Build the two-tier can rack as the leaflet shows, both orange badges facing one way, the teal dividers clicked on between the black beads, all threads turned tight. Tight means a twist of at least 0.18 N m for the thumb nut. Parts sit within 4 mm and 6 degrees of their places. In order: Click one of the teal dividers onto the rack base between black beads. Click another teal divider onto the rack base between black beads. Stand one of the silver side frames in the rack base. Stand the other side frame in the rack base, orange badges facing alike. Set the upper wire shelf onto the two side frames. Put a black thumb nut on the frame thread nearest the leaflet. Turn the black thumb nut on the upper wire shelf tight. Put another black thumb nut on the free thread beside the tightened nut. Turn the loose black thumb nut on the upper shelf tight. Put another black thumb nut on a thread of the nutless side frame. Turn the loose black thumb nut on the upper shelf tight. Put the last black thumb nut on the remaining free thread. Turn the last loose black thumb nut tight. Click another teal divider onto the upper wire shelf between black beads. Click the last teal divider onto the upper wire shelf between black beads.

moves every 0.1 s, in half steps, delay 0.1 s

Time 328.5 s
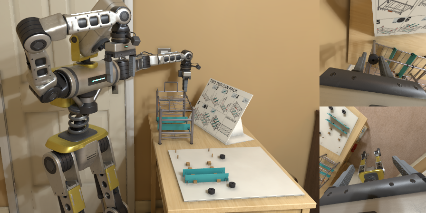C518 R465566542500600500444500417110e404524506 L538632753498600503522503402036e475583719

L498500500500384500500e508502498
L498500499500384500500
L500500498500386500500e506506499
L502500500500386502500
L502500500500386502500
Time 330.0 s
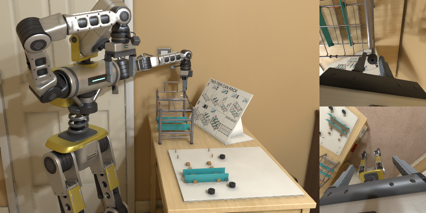C518 R465566542500600500444500417110e404524506 L538632752500600496522504598036e476585718

L500500500500512500500e504506499
L500500500500550500500
L498500500500592500500
L498500500500612500500e504494499
L498500500500616500500
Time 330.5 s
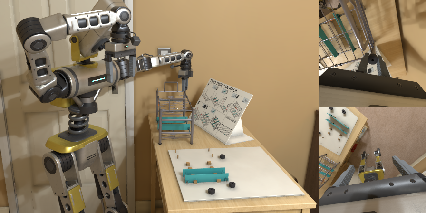C518 R465566542500600500444500417110e404524506 L538632752499600497556503583024e477584718

L498500500500618500500
L498500500500618500500e500500500
L498500500500618500500
L499500502500618500500
L499500502500618500500e494500501
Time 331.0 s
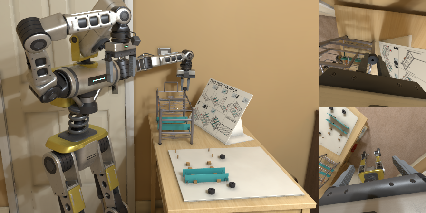C518 R465566542500600500444500417110e404524506 L538632752497600499599503487024e477584718

L499500502502618500500
L499500502502618500500
L499500502500618500500e490498502
L500502502500618500500
L500502502502618500500
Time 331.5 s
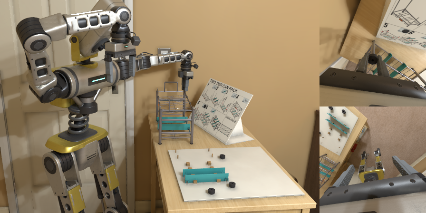C518 R465566542500600500444500417110e404524506 L538633753498600503532503405024e475583719

L500500502502618500500e493502504
L500500502502618500500
L500500502502618500500
L500500502502618500500e494500501
L500500502502618500500
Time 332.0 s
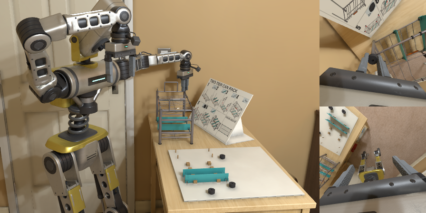C518 R465566542500600500444500417110e404524506 L538633753502600502429503429024e473582720

L500500502502612500500
L500500502501590498500e500502502
L502500501500564498500
L502500500500542498500
L500500502501526498500
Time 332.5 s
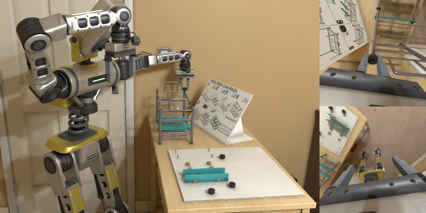C518 R465566542500600500444500417110e404524506 L538633752503600500401503512024e473582720

L500500502501514498500
hold
hold
L502500500500520498500
L502500500500542498500
